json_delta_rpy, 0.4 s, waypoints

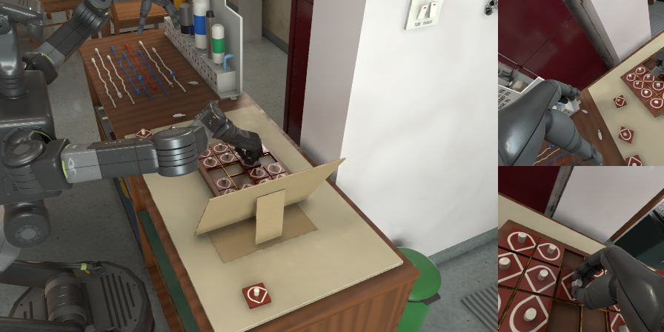R 645 -105 62, 11 8 -99, 97 -21 9, 3, tips 16 38 124, 24 59 125, 7 54 125, -10 43 56, -22 42 51. L 469 187 413, 0 0 -100, -100 0 0, 96, tips 15 12 123, 21 -106 124, 4 -106 125, -13 -107 122, -28 -104 102. Base. Camera 163 -1155 926, 33 72 -61, 91 -41 1

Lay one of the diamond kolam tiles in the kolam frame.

{"right": {"position": {"x": 1.6, "y": 1.8, "z": -9.1}, "rotation": {"roll": -4.9, "pitch": 4.6, "yaw": -0.2}, "grip": 0.00, "thumb": {"thumb_x": 0.2, "thumb_y": 13.9, "thumb_z": -5.0}, "index": {"index_x": -2.0, "index_y": -10.6, "index_z": -3.8}, "middle": {"middle_x": -0.7, "middle_y": -5.1, "middle_z": -2.2}, "ring": {"ring_x": -0.1, "ring_y": 0.2, "ring_z": -0.1}, "little": {"little_x": 0.3, "little_y": 0.0, "little_z": -0.1}}, "left": {"position": {"x": 0.0, "y": 0.1, "z": 0.0}}}
